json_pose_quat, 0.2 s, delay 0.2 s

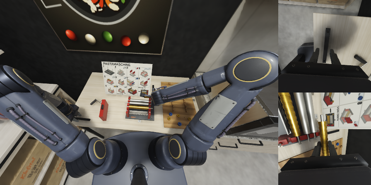R 412 -138 1002, 54 -8 -84, 83 -11 54, 24. L 323 451 896, 0 0 -100, 99 -16 0, 36. Base. Head -3 55. Camera 44 -4 1596, 57 -3 -82, -6 -100 0
{"right": {"position": [0.412, -0.138, 1.002], "rotation": [0.215, 0.721, 0.632, 0.184], "gripper": 0.024}, "left": {"position": [0.323, 0.451, 0.896], "rotation": [0.001, -0.761, -0.649, 0.002], "gripper": 0.036}, "base": [0.000, 0.000, 0.000], "head": [-0.060, 0.959]}

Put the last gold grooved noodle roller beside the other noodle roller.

{"right": {"position": [0.358, -0.053, 1.005], "rotation": [0.286, 0.698, 0.608, 0.248], "gripper": 0.000}, "head": [-0.058, 0.958]}
